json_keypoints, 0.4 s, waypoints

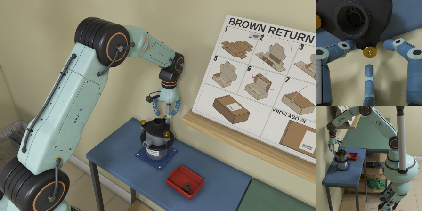R 540 -8 180, 0 0 -100, 76 64 0, 56, tips 0 -36 146, 32 18 147, -31 18 146. Base. Camera -158 -442 834, 66 46 -59, 59 -81 4
{"arm": {"points": [540.2, -8.1, 300.0, 510.8, -32.4, 180.0, 569.2, 16.9, 180.0], "thumb": [0.0, -35.8, 146.4], "index": [31.8, 18.1, 146.9], "middle": [-31.2, 18.3, 146.4]}, "base": [0.0, 0.0, 0.000]}

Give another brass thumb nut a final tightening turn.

{"arm": {"points": [508.8, -12.8, 342.9, 479.1, -37.3, 222.8, 538.0, 12.5, 222.9], "thumb": [0.0, -36.5, 146.7], "index": [31.6, 18.2, 146.9], "middle": [-31.4, 18.6, 146.5]}, "base": [0.1, 0.1, 0.000]}
